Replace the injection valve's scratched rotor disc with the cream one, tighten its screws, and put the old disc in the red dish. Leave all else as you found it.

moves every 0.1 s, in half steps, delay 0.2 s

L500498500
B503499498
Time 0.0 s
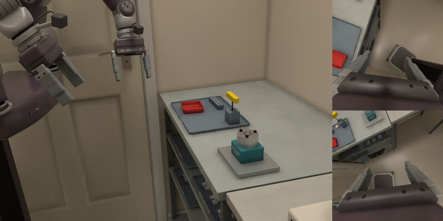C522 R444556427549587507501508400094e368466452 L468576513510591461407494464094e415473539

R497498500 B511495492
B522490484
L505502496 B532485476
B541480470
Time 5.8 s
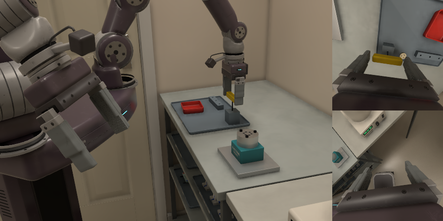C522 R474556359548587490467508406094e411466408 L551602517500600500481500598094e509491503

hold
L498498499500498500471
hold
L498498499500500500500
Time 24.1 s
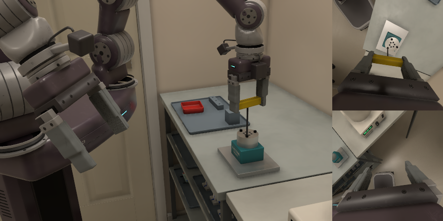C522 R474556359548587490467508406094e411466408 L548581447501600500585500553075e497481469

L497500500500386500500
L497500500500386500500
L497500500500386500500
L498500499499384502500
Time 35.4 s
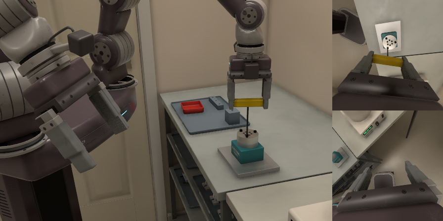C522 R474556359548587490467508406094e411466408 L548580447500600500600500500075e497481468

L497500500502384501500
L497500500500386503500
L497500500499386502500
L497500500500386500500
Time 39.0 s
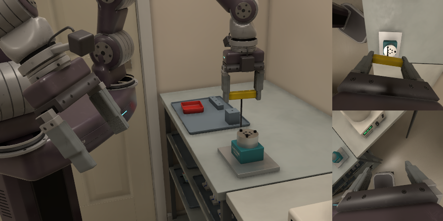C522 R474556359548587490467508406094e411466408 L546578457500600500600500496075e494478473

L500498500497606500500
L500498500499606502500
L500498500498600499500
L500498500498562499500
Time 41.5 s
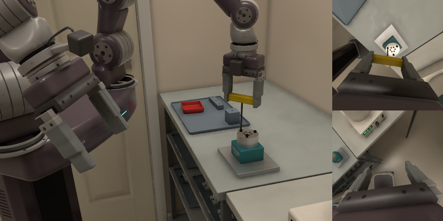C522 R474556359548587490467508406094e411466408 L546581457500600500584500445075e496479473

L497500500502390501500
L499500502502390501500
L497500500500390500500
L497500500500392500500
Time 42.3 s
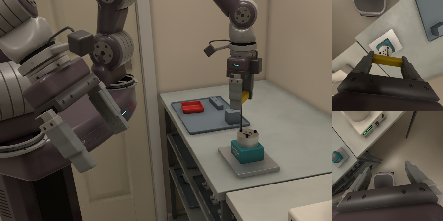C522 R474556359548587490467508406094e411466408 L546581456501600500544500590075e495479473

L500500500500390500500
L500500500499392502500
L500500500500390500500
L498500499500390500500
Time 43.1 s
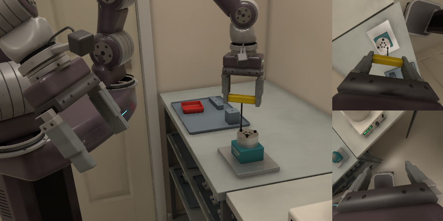C522 R474556359548587490467508406094e411466408 L546581456500600500405500532075e495479473

L500500500500392500500
L500500500500392500500
L500500500500398500500
L500494500500436500500
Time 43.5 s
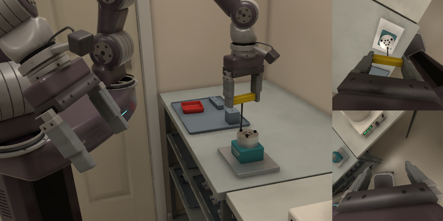C522 R474556359548587490467508406094e411466408 L546581456500600500413500450075e496479473

L500486500500486500500
L500486500500546500500
L498494499498594499500
L498498499497612500500
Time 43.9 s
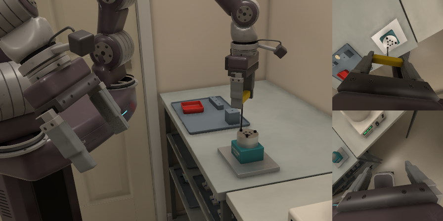C522 R474556359548587490467508406094e411466408 L546580456500600500445500416075e495479473

L497498500499614502500
L497498500498614499500
L497498500498614499500
L497498500500614500500
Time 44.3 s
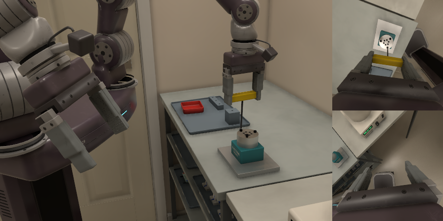C522 R474556359548587490467508406094e411466408 L546579456500600500405500470075e495479473

L497500500499614502500
L497500500499614502500
L499498502498614499500
L499498502498616499500
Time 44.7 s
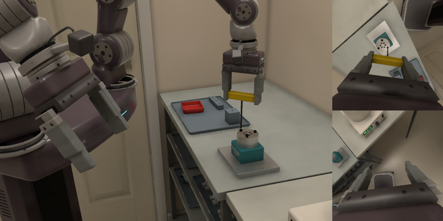C522 R474556359548587490467508406094e411466408 L546579456500600500423500563075e495479473

L496498502500614500500
L496498502500614500500
L499498502499614502500
L500498503499614502500
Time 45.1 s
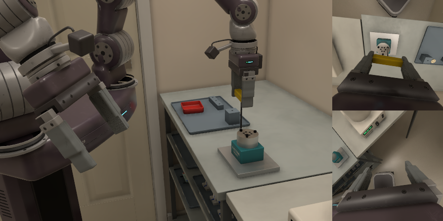C522 R474556359548587490467508406094e411466408 L546579456500600500500500600075e494479473

L500498503500616500500
L500500500498616499500
L500498500498614499500
L499498502498614499500
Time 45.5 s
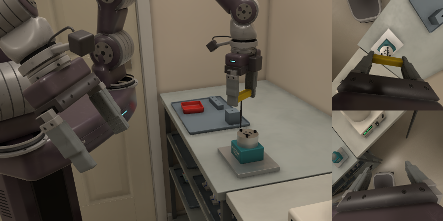C522 R474556359548587490467508406094e411466408 L546579457499600500570500571075e495479473

L499498502498616499500
L500498500500614500500
L500498500500614500500
L500498500498616499500
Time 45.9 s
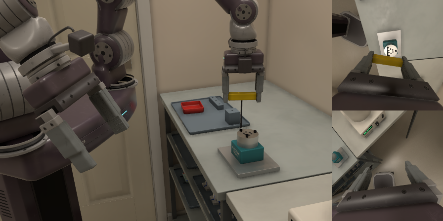C522 R474556359548587490467508406094e411466408 L546579457500600500598500479075e494479473

L500500500498606499500
L500502500500564500500
L499506502500522500500
L499508502
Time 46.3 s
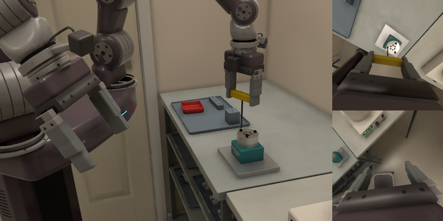C522 R474556359548587490467508406094e411466408 L546579457500600500548500412075e495479473

L497506500
L500504500500500500500
hold
hold
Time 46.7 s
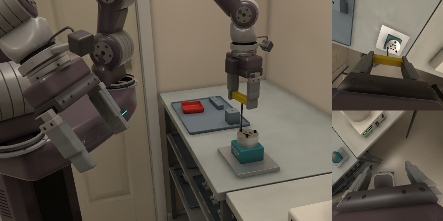C522 R474556359548587490467508406094e411466408 L546581457500600500539500408075e495479473

hold
L499500502500450500500
L499500502501400498500
L497500500501386498500
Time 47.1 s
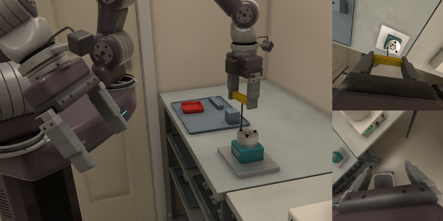C522 R474556359548587490467508406094e411466408 L546581457500600500539500408075e496480473

L497500500502386501500
L499500502502386501500
L497500500500384500500
L497500500500384500500
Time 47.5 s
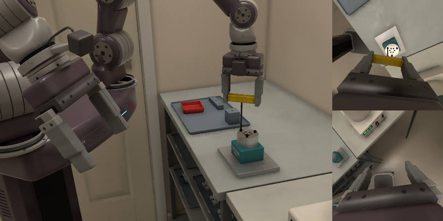C522 R474556359548587490467508406094e411466408 L546581457500600500594500465075e495479473

L497500500502386501500
L498500499502386501500
L497500500502386501500
L497500500500386500500
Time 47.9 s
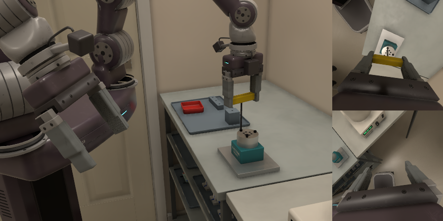C522 R474556359548587490467508406094e411466408 L546581456501600500586500551075e495479473

L497500500500384500500
L498500499500384500500
L500500500502386501500
L500500500499386502500
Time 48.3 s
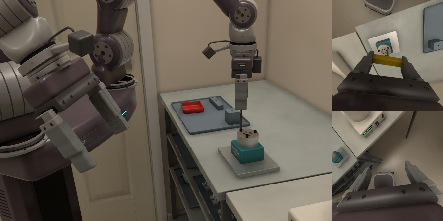C522 R474556359548587490467508406094e411466408 L546581456501600500515500599075e495479473

L500500500500384500500
L498500499500384500500
L500500500500386500500
L500500500500386500500
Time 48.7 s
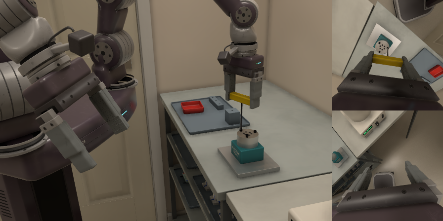C522 R474556359548587490467508406094e411466408 L546581456500600500432500574075e495479473

L500500500500384500500
L500500500500384500500
L500500500500386500500
L500500500500386500500
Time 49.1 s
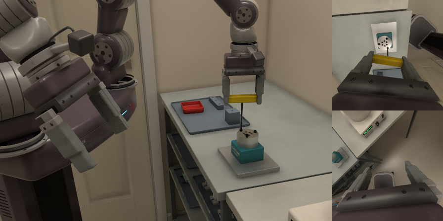C522 R474556359548587490467508406094e411466408 L546581456500600500400500494075e495480473

L500500500500394500500
L500494500500434500500
L500486500500486500500
L498486499500546500500
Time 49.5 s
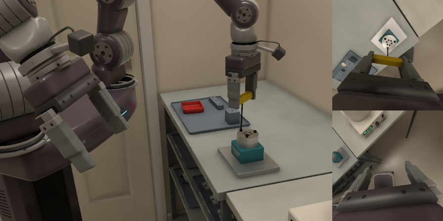C522 R474556359548587490467508406094e411466408 L546581456500600500439500420075e496480473

L498494499498594499500
L498498499498612499500
L497498500500614500500
L497498500499614502500
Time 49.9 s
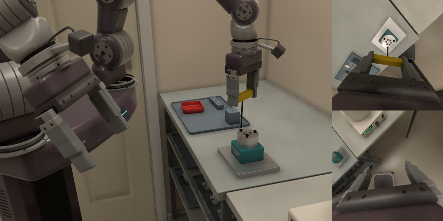C522 R474556359548587490467508406094e411466408 L546579456500600500420500440075e495479473

L497498500499614502500
L499500502498614499500
L497500500498614499500
L497498500499614502500
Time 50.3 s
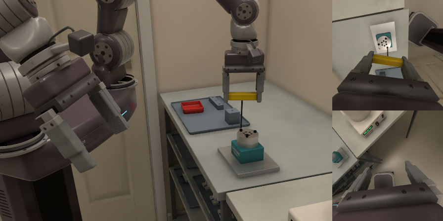C522 R474556359548587490467508406094e411466408 L546579456500600500403500524075e495479473

L497498500499614502500
L499498502498616499500
L499498502498614499500
L499498502500614500500
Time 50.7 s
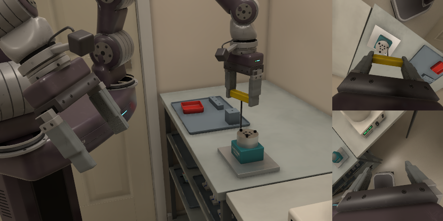C522 R474556359548587490467508406094e411466408 L546579456500600500457500590075e494479473

L499498502500616500500
L499498502500616500500
L499498502500614500500
L499498502500614500500
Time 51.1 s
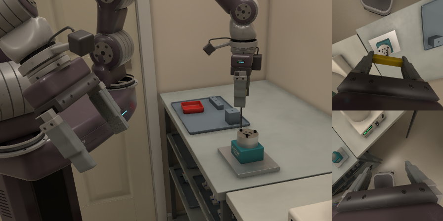C522 R474556359548587490467508406094e411466408 L546579456500600500543500590075e494479473

L499498502497614500500
L500498503497614500500
L502498501498616499500
L500500500500616500500
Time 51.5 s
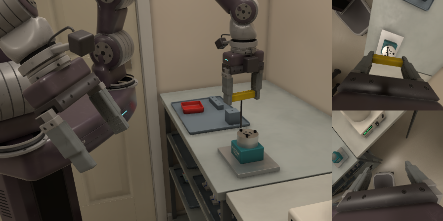C522 R474556359548587490467508406094e411466408 L546579457500600500597500523075e494479473

L500500500500614500500
L500498500498614499500
L500498500498606499500
L497502500498566499500
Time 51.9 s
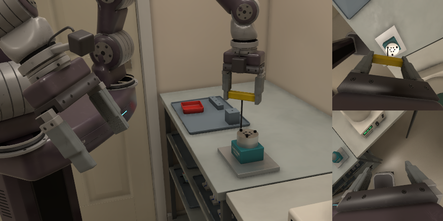C522 R474556359548587490467508406094e411466408 L546579457500600500579500439075e495479473

L497506500500522500500
L499506502
L499506502500500500500
L499504502
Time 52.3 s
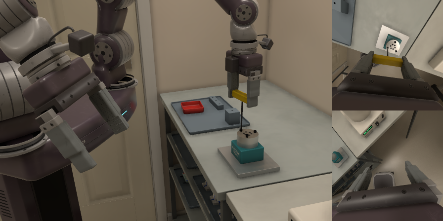C522 R474556359548587490467508406094e411466408 L546580457500600500539500408075e495479473

hold
hold
L499500502500450500500
L499500502500402500500
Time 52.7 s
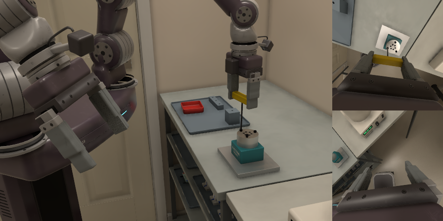C522 R474556359548587490467508406094e411466408 L546581457500600500539500408075e495480473

L497500500503386500500
L497500500503386500500
L499500502500386500500
L499500502500386500500
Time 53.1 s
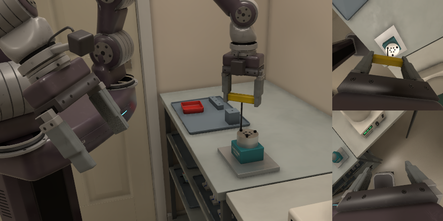C522 R474556359548587490467508406094e411466408 L546581457500600500589500455075e495479473

L497500500502384501500
L498500499502384501500
L498500499502386501500
L497500500500386500500
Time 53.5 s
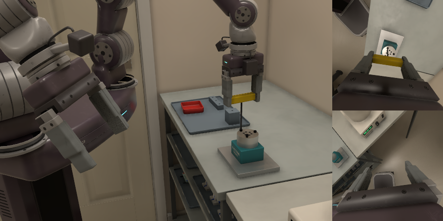C522 R474556359548587490467508406094e411466408 L546581456500600500591500541075e495479473

L497500500500384500500
L498500499500384500500
L500500500500386500500
L500500500500386500500
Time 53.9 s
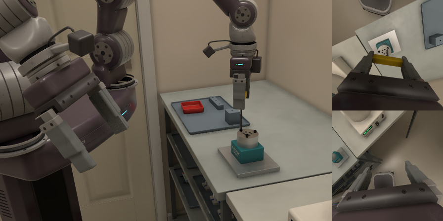C522 R474556359548587490467508406094e411466408 L546581456501600500525500597075e495479473

L500500500500384500500
L500500500500384500500
L500500500500386500500
L500500500500386500500
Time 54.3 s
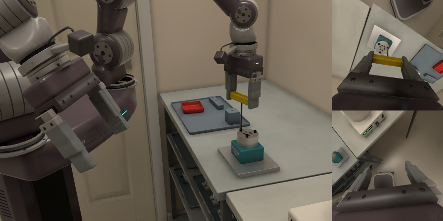C522 R474556359548587490467508406094e411466408 L546581456500600500441500581075e495479473

L500500500500386500500
L500500500500384500500
L500500500500384500500
L500500500501386498500
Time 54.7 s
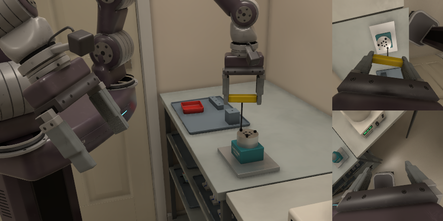C522 R474556359548587490467508406094e411466408 L546581456500600500400500505075e495480473

L500500500501386498500
L500500500500394500500
L500494500500434500500
L500486500500486500500
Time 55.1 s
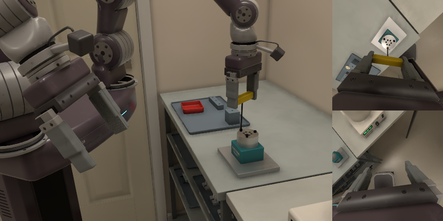C522 R474556359548587490467508406094e411466408 L546581456500600500433500426075e495480473

L500486500498546499500
L497494500498594499500
L497498500500612500500
L498498499500614500500
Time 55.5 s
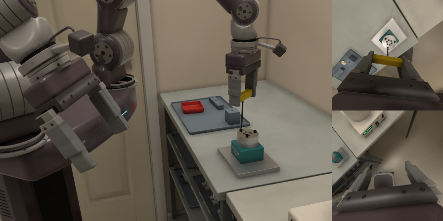C522 R474556359548587490467508406094e411466408 L546579456500600500427500432075e495479473

L498498499499614502500
L497498500499614502500
L497498500497614500500
L497500500497614500500
